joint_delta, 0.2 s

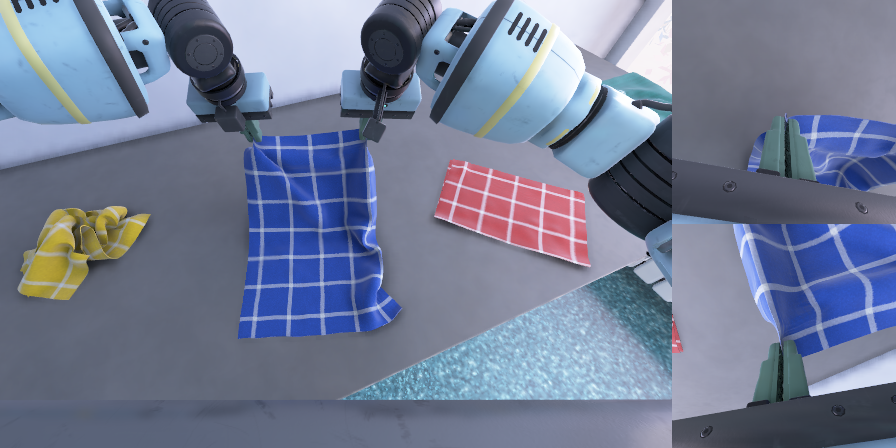R joints 110 17 -73 79 63 -88 -123, 643 -56 926, 35 8 -93, -5 100 7, 2. L joints 125 31 -96 87 79 -73 58, 641 147 924, 35 -7 -93, -1 -100 7, 2. Torso joints 374. Base. Head 0 54. Camera 199 0 1265, 58 0 -81, 0 -100 0

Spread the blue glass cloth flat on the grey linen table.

R493484490463482524484498 L494492483476485527491498 B500500500
